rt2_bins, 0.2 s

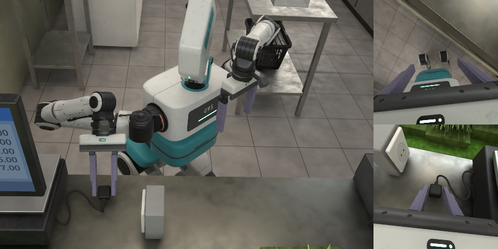R 204 -502 34, 49 -40 -78, -63 -77 0, 43. L 301 -52 129, 0 0 -100, 0 -100 0, 128. Camera 833 -860 920, -51 56 -66, 70 71 6

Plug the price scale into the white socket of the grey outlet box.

0 128 128 128 128 128 128 254 128 128 128 128 128 128 0
